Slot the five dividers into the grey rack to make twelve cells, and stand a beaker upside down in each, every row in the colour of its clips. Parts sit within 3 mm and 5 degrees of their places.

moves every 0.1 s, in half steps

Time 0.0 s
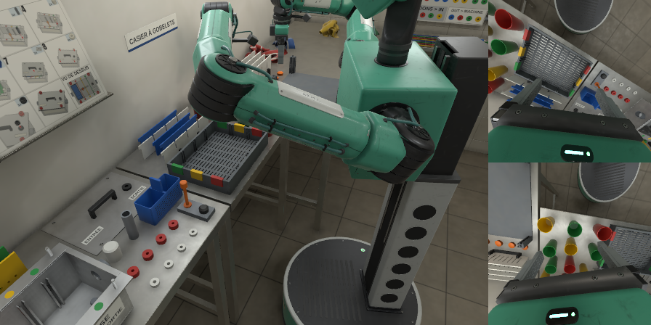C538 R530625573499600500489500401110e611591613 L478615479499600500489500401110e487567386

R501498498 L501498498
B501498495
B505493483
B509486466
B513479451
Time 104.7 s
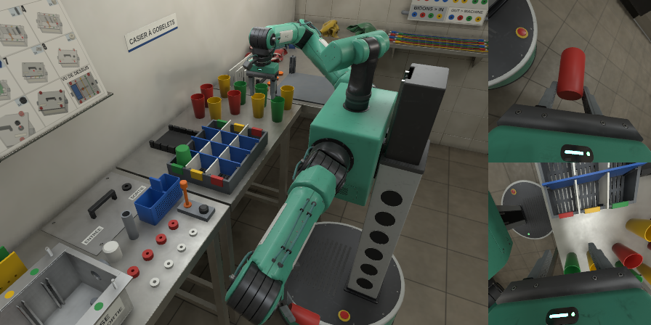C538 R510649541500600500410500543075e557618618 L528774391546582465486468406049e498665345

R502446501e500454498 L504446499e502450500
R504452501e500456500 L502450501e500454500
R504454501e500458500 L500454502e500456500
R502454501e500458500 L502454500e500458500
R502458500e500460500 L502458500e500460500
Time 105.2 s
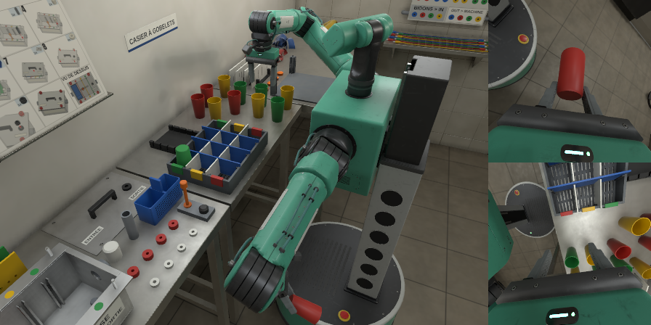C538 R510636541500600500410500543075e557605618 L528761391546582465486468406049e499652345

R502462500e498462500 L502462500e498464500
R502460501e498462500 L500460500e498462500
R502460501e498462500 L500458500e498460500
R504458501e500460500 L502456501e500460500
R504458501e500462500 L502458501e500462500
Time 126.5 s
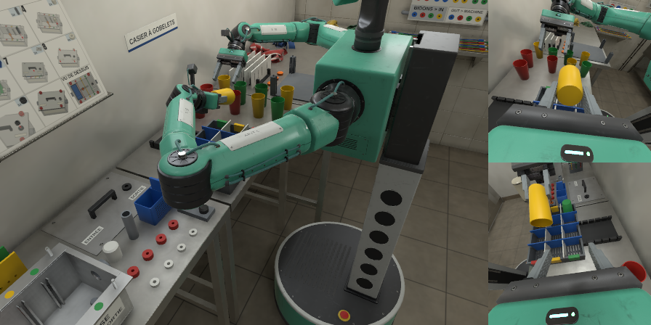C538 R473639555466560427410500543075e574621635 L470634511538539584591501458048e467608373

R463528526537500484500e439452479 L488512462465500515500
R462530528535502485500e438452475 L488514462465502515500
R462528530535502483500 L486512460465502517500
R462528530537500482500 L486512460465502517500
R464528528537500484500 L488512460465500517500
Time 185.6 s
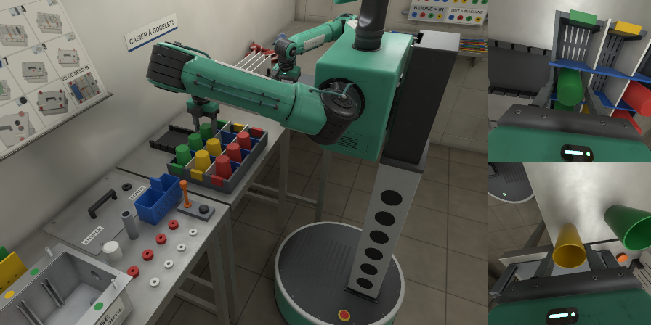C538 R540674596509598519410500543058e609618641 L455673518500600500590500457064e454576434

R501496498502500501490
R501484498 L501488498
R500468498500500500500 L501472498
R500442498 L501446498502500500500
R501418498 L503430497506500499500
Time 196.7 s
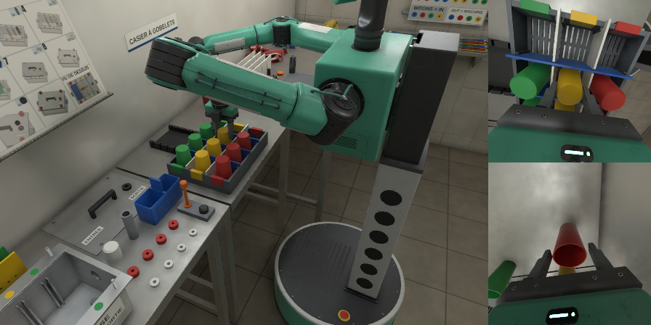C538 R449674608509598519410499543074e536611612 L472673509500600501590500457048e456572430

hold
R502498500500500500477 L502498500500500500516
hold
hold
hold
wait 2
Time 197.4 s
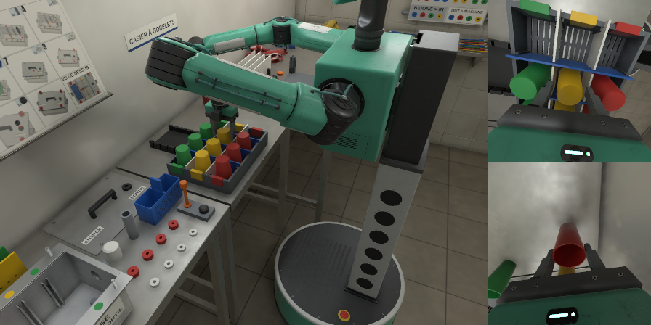C538 R449674608509598519410499543058e536611612 L472673510500600501590500457064e456572430

R503496497500500500490 L502496500
R501486498 L501486498
R502468500 L501472498
R502440500 L504448499502500500500
R504416499 L502430501505500497500
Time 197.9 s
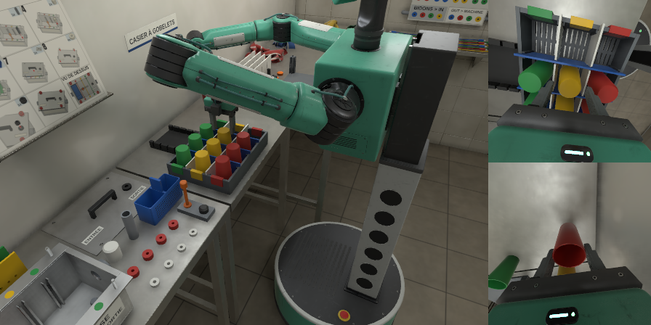C538 R449665608509598519410499543058e536608612 L473665510501600502590500457064e457570427

R505398497 L503438503516500492500
R506394490496500501500 L501458506528500487500e501516432
R511412472485500506500 L502474508533500483500
R522438455474500513500 L502478510535500483500
R530466447469500514500 L504476509535500485500
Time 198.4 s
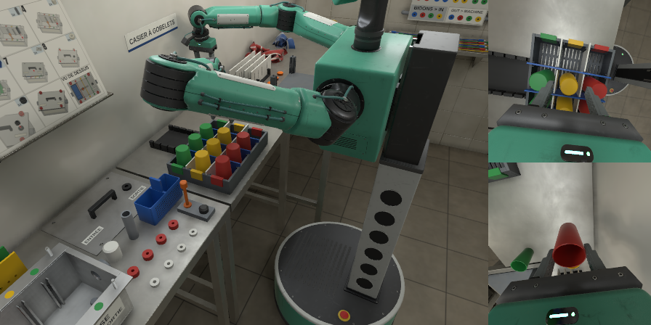C538 R452643601502600507410499543058e541599615 L473656511514595528590500457064e458574410

R533484442465500515500 L504474509533500485500
R532492438463500516500 L504474509533500483500
R530492441463500518500 L502474510535500483500
R530492441463500518500 L502474508535500483500
R530492439465500515500 L502472508533500483500e506546453
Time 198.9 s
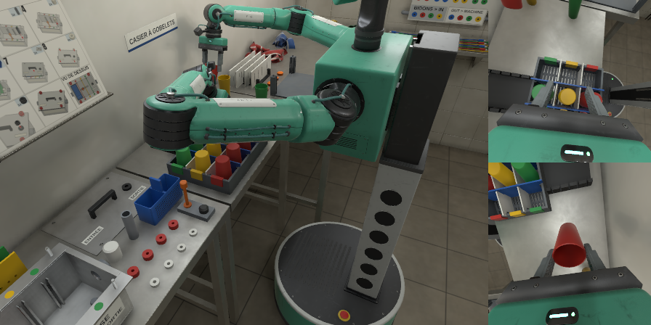C538 R459641587488597478410499543058e553606625 L473649514526581553590500457064e459588393

R530490439465500515500 L502472508533500483500
R530490441463500516500 L502472508535498485500
R532490440463500518500 L501472506535498483500
R532488440463500518500 L501470506533500483500
R531486443465500515500e537540515 L501470506533500483500
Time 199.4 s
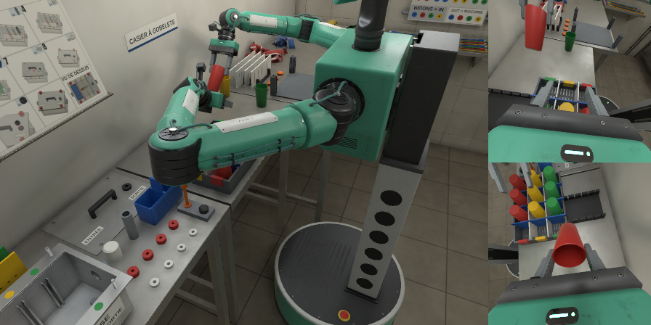C538 R467638571474582449410499543058e565617632 L473642515536556575590500457064e462601382

R531486443465500515500e536538513 L501470506535500485500
R531484443463500518500 L501468504535500485500
R533484442463500518500 L501468504535500483500
R533484444463500516500 L501468504535500483500
R533484444465498515500 L500470502533500483500e508552492
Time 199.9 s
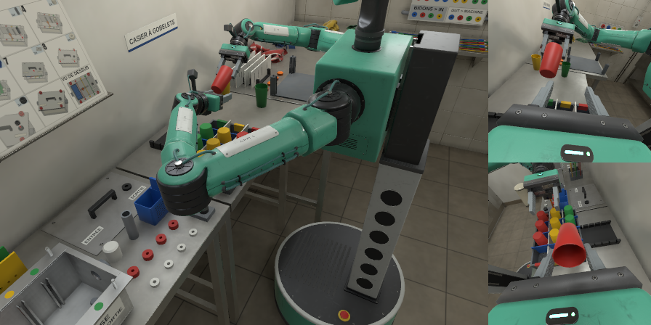C538 R475634554463553424410500544058e575628635 L472633517542521588590500457064e465617377

R531484444465498517500 L499470502531500486500
R532484446465500517500 L499474502528500487500
R529486453469500514500 L500482500520500491500
R525486461472500513500 L502488500513500495500
R519488470480500509500 L502492500
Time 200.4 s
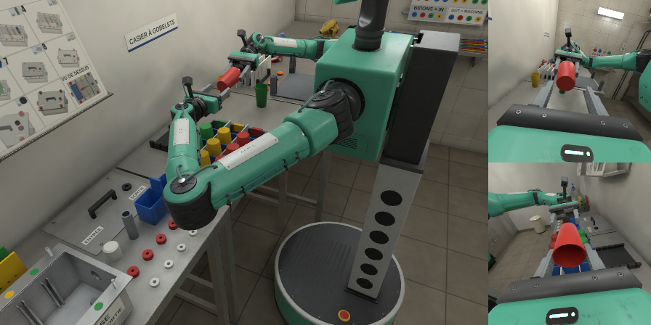C538 R482631541458525413410500543058e583642634 L472629517543500590590500457064e467626376

R514492482487500505500
R506496492
R503498497
hold
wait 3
L504500501
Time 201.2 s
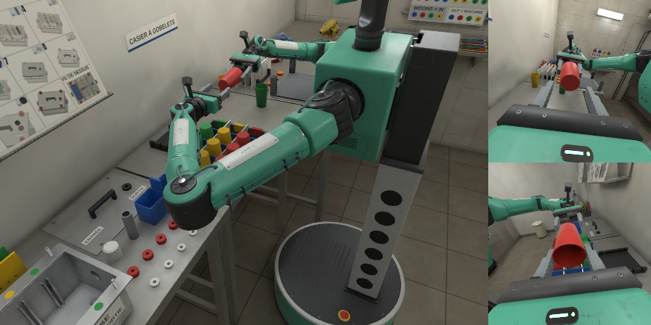C538 R483630540458521412410500543058e584644633 L472628517543500590590500457064e467627376

hold
hold
L504498499
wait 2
L509498510500498500500
L516500523
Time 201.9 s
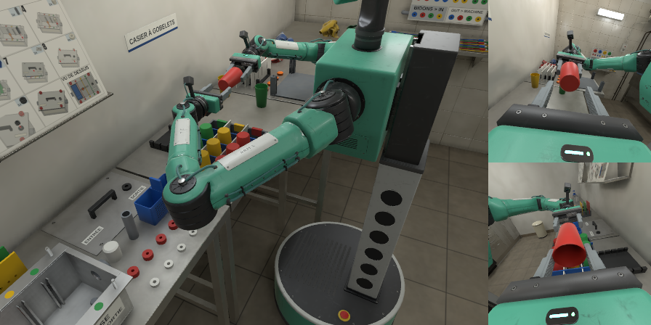C538 R483630540458521412410500543058e584644633 L473629518543500590590500457064e466627376

L522500538
L524498545
L523498542
L518498530
L510498514
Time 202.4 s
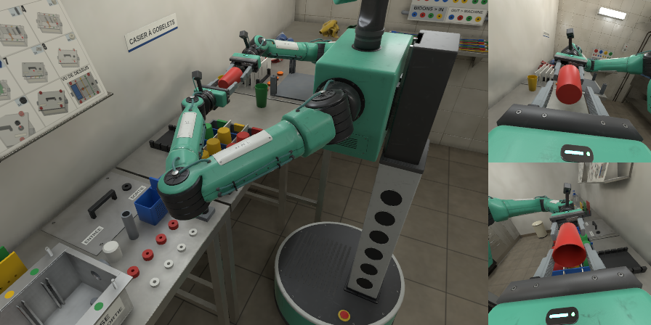C538 R483630540458521412410500543058e584644633 L478629528543500590590500457064e461629385

L505498503
R501498498
L502498500500500500476
hold
hold
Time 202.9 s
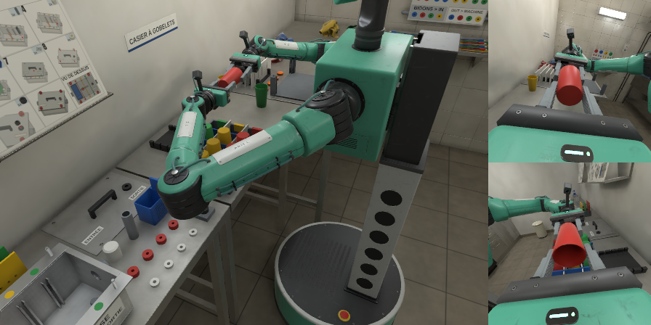C538 R483630540458521412410500543058e584644633 L478629528543500591591500457048e461629386

hold
R502498500500500500516
hold
L504500499500500500490
hold
R505498505 L498498492
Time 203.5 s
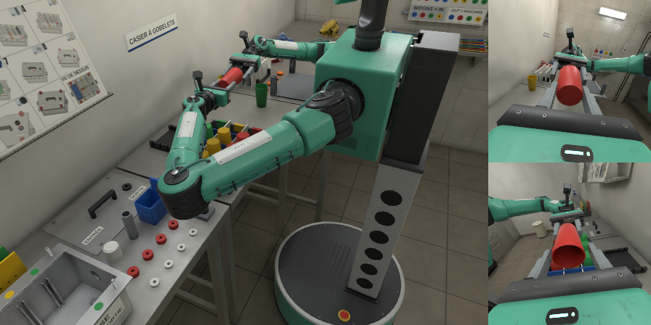C538 R483630540458521412410500543074e584644633 L478629528542500591591500458048e461629386

R511496518 L493498481
R519496532506500499500 L493500473495500503500e507476480
R524502545513500495500 L496504468486500508500
R526512551522500490500 L506508474478500512500
R525524549529500486500 L517512487471500514500
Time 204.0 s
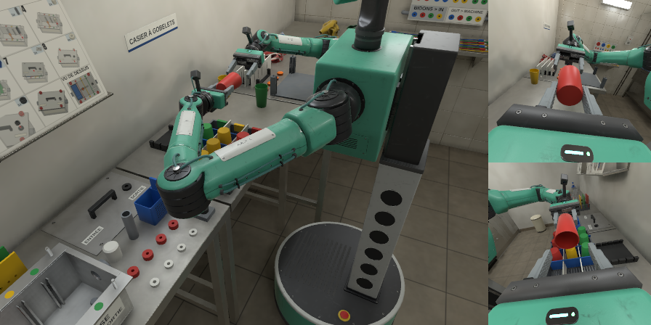C538 R487631548458528413410500543074e590640636 L476630522542508590591500458048e463621380

R522532546535500483500 L522514498467502515500
R522534544537500482500 L523514500465502517500
R522532544537500482500 L523514500465500517500
R522530544537500482500 L522514498465500517500
R522530546537500484500 L524514498465500517500e496398540
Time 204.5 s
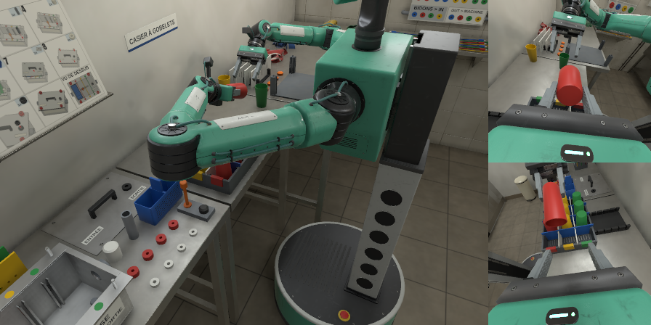C538 R493640561466562429410500543074e593629639 L482634522538543581590500457048e461598385

R522530546537498484500 L522512496465500517500e501396545
R524528545537498482500 L522512496465500515500e505400552
R524528545535500483500 L522512496465500515500e509406558
R523528548535500483500 L522512496467500517500e512408563
R523528548537500482500 L521510495467500517500e519410565
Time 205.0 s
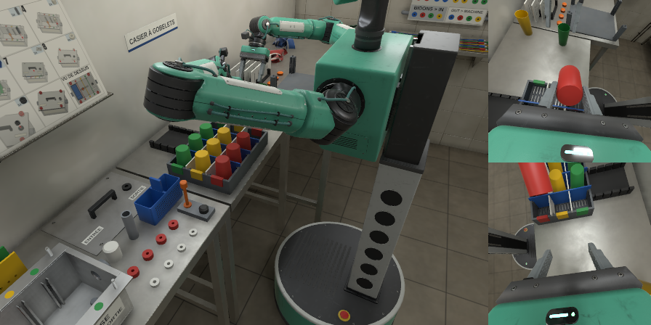C538 R499648574478586454410500543074e592621640 L488638521530572563590500457048e463571398

R522526546537500484500 L521510493465500517500
R524526545537500484500 L521510493465500517500
R525524547537500482500e485476500 L521510495467502517500
R523524548537500482500 L519510495467502515500
R523524548537500482500 L519508493467500515500
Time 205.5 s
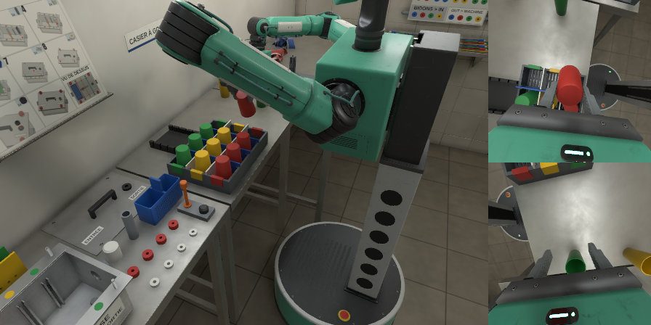C538 R505656587493599486410500543074e589616640 L493641520517591537590500457048e470550418

R523522548537500482500 L521506493467500517500
R522520546535500485500 L521508493465500517500
R521518540531500486500 L521506493465500515500e539458587
R516514531524500490500 L519518493471500514500
R511508520517500494500 L513538493478502512500
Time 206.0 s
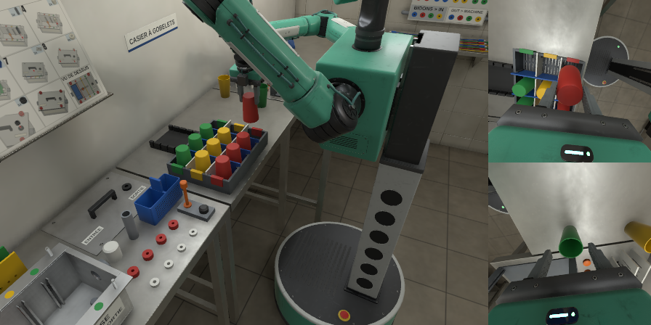C538 R510661599506599513410500544074e585614639 L497644519504599509590500457048e481538439

R506502509509500496500 L509546494485500506500
L503538495
L501522496
hold
L503500497
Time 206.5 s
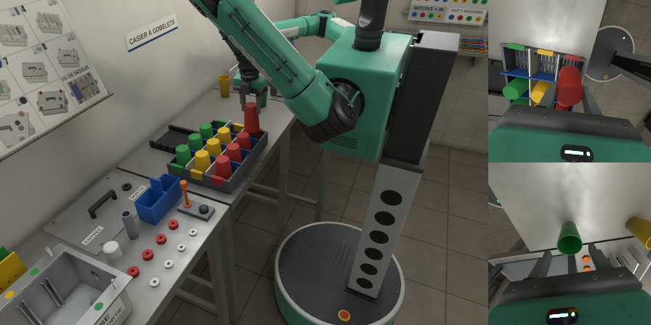C538 R510662601509598518410500544074e584613639 L499653519501600500590499457048e481539449

hold
hold
L500498498
hold
R499498496 L497498495
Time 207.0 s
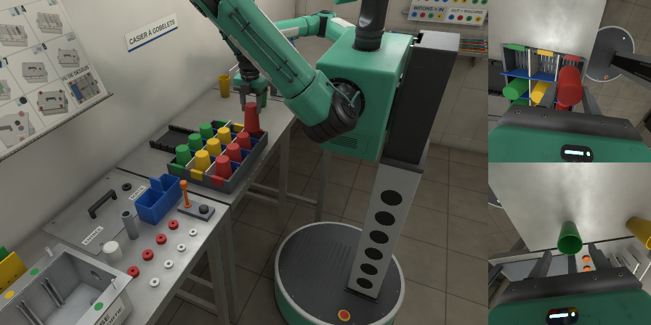C538 R511662601509598518410500544074e584613639 L499653519501600500590500457048e481539449

hold
hold
R501498496
hold
R501500498
R502510501 L504506499500500502500
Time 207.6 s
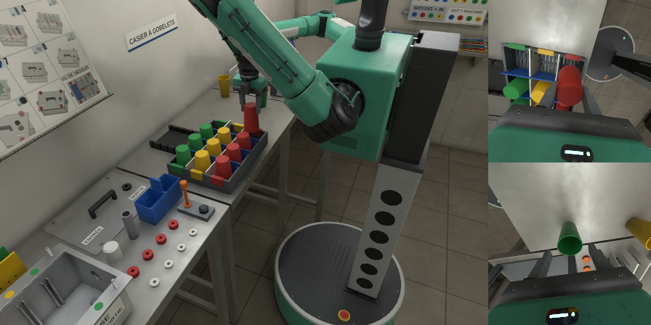C538 R510662600509598518410500544074e584614639 L498653518501600500590500457048e481539448

R505522505502500500500 L506518499
R506536509 L506536499
R506546509 L504550499502500500500e495516538
R504542507 L500556498
R503530503 L501556498
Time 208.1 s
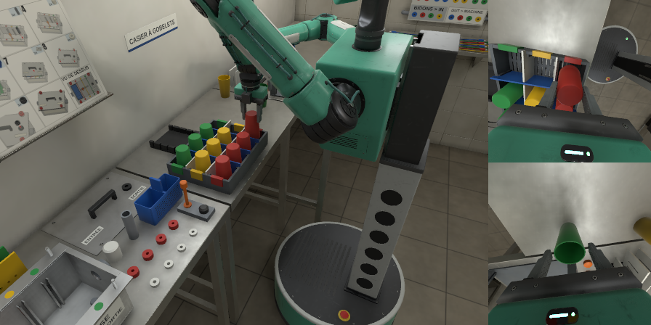C538 R511671603509598519410500544074e586618639 L499662519500600501590500457048e481542456

R502514501 L501548498
L501538496e484528525
L501524498e478528510
L501516498e478526504
hold
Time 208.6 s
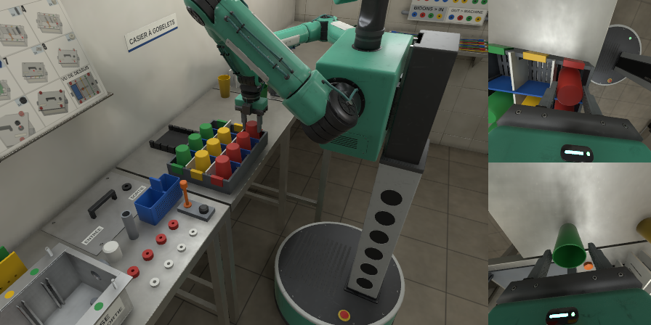C538 R512674603509598519410500543074e587618639 L499673519500600501590500457048e477548462

L501500498
L501498498
R501498498500500500478 L501498498500500500516
hold
hold
